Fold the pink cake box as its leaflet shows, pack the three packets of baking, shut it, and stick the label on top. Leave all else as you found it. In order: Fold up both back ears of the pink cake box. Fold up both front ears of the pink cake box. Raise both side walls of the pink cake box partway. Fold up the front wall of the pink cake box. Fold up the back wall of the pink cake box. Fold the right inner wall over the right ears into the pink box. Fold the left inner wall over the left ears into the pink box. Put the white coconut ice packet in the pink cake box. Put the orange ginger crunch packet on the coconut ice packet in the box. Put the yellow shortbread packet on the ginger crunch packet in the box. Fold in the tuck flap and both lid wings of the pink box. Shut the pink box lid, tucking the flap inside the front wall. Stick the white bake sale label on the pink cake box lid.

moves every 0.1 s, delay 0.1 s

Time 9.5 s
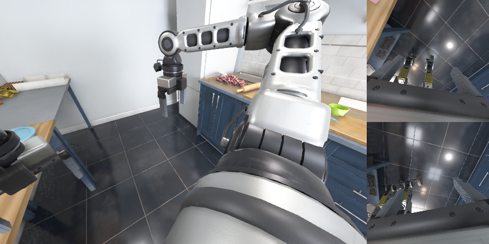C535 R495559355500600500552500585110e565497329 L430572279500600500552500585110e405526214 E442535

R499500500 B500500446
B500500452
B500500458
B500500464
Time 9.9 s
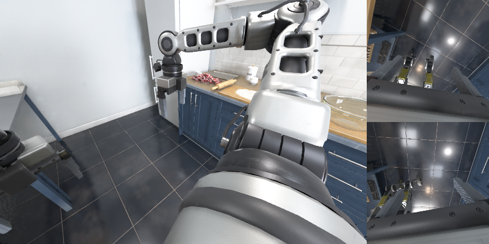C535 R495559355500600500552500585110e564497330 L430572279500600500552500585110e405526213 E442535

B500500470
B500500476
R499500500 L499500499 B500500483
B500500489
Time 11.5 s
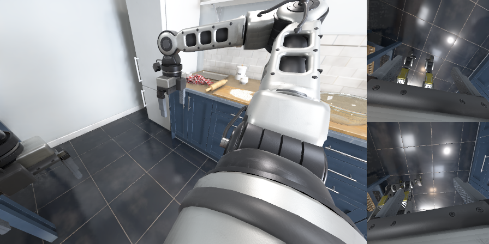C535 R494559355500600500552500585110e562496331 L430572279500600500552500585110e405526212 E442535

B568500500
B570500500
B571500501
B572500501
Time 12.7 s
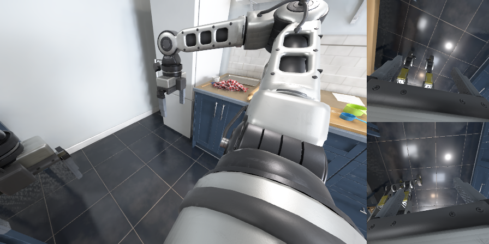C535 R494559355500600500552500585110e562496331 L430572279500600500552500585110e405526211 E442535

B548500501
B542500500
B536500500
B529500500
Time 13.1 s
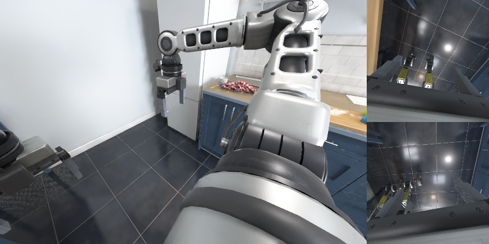C535 R494559355500600500552500585110e562496331 L430572279500600500552500585110e405526211 E442535

B522500500
B515500500
B508500500
B502500502
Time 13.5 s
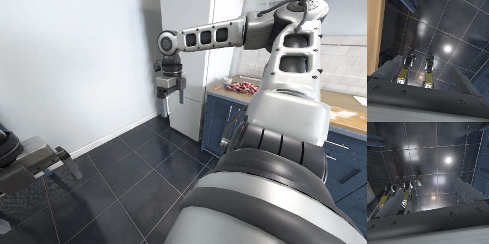C535 R494559355500600500552500585110e562496331 L430572279500600500552500585110e405526211 E442535

B499500507
B499500514
B500500521
L499500500 B501500528
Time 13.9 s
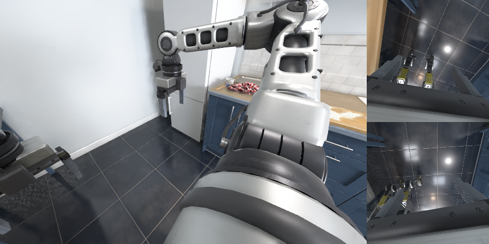C535 R494559355500600500552500585110e562496331 L430572279500600500552500585110e405526212 E442535

R499500500 B501500535
R499500500 B500500541
L500500499 B500500547
L500500499 B500500553
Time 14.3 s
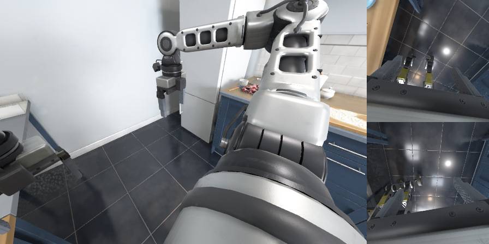C535 R494559355500600500552500585110e562496331 L430572279500600500552500585110e405526211 E442535

R499500500 B500500559
B500500564
B500500568
B500500572
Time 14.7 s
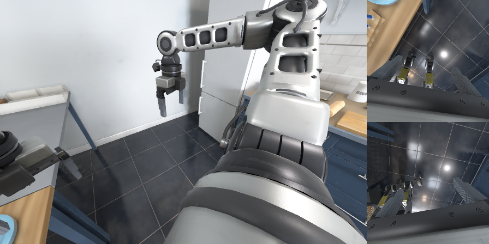C535 R494559355500600500552500585110e561496331 L430572278500600500552500585110e405526211 E442535

B500500575
L499500499 B500500579
B500500581
B500500583
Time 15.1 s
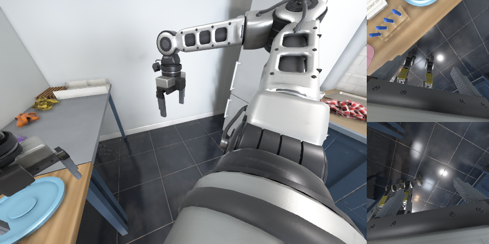C535 R494559355500600500552500585110e561496331 L430572278500600500552500585110e405526211 E442535

B500500585
B500500586
B500500586
B500500585
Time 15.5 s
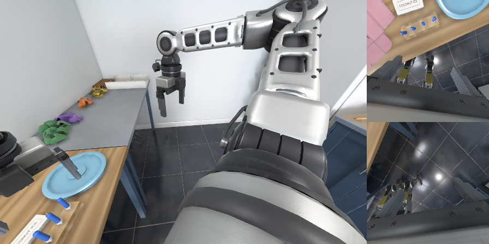C535 R494559355500600500552500585110e561496331 L429572278500600500552500585110e405526211 E442535

B500500584
B500500583
B500500581
B500500578
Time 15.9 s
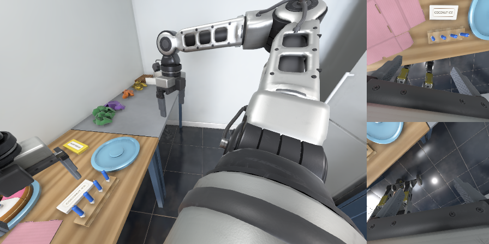C535 R494559355500600500552500585110e561496331 L429572278500600500552500585110e405526211 E442535

B500500575
B500500571
B500500567
B500500562
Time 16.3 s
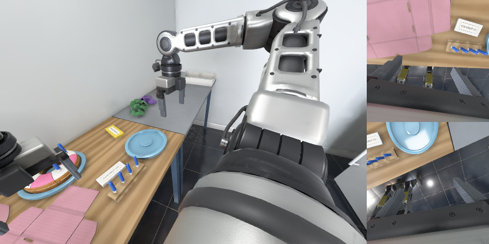C535 R494559355500600500552500585110e561496331 L429572278500600500552500585110e405526211 E442535

L501500501 B500500557
B500500551
B500500545
B500500539
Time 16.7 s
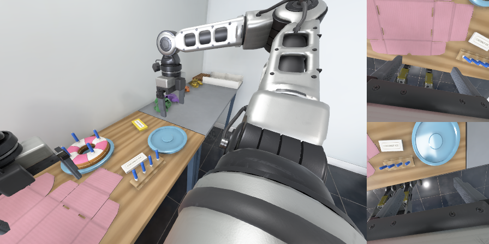C535 R494559355500600500552500585110e561496331 L430572278500600500552500585110e405526211 E442535

R501500500 B500500533
B500500527
B500500519
B500500512
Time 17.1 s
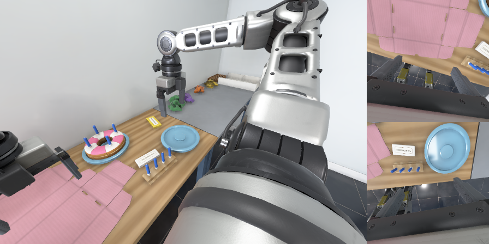C535 R494559355500600500552500585110e562496331 L430572278500600500552500585110e405526211 E442535

R501500500 L501500501
hold
hold
hold
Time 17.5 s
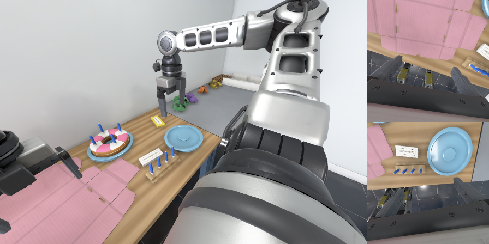C535 R494559355500600500552500585110e562496331 L430572279500600500552500585110e405526212 E442535

hold
E506502
E526507
E557516
E592525
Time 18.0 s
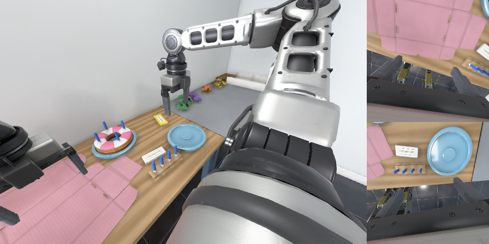C536 R501559355500600500557500582110e567496328 L433571283500600500557500582110e404526217 E445536

E620533
E638538
E643539
E634537
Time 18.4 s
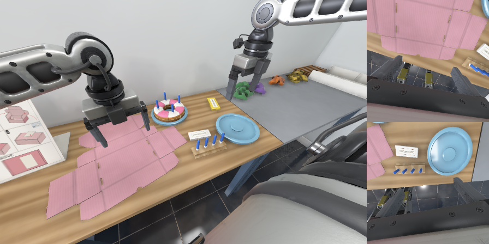C545 R572555337500600500593500538110e613492278 L476568314500600500593500538110e416522274 E478545

E611531
E578522
hold
hold
